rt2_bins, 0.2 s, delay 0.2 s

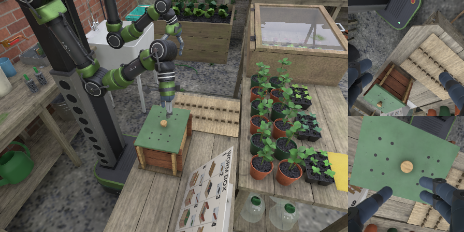R 490 -253 293, -10 8 -99, -43 90 12, 40, tips 0 -29 146, 12 28 147, -12 28 146. L 384 183 303, -8 -39 -92, 82 50 -28, 100, tips 0 59 146, 12 -58 147, -12 -58 147. Base. Camera 697 -822 864, -21 67 -71, 97 26 -4

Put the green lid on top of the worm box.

1 128 128 128 128 128 128 175 128 128 128 128 128 128 128 128 128 128 128 128 128 128 128 53 128 128 128 128 128 128 128 128 128 128 128 128
